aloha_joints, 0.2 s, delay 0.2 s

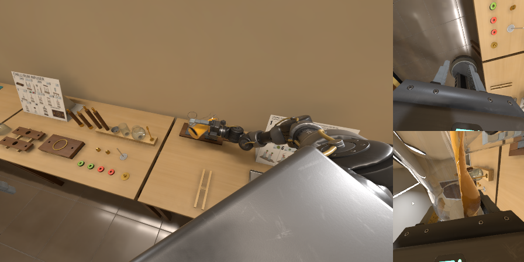R joints 35 50 -90 70 42 31 -22, 576 -309 207, 71 71 -1, 1 -3 -100, 79. L joints 113 50 -120 103 -75 11 -24, 505 394 383, 0 0 -100, 26 -96 0, 42. Torso joints 925. Base. Head -30 51. Camera 117 -38 835, 54 -31 -78, -50 -87 0
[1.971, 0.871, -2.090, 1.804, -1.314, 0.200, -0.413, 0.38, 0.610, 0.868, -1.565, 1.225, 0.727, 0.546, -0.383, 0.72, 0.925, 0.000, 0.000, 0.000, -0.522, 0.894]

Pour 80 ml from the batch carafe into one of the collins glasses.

[1.972, 0.872, -2.090, 1.806, -1.314, 0.200, -0.412, 0.38, 0.672, 0.879, -1.674, 1.255, 0.678, 0.446, -0.591, 0.63, 0.925, 0.000, 0.000, 0.000, -0.522, 0.894]
